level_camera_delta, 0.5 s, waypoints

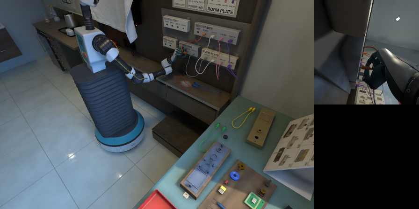R 194 640 1273, 94 -9 -34, -14 -98 -14, 0, tips 16 36 105, 19 54 108, 7 45 63, -10 43 56, -22 42 51. Base. Camera 1643, -5 68 73, 100 7 0

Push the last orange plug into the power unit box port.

R507503507500500500500t504519490i504482488m500500501r500500500l500500500 B500500500
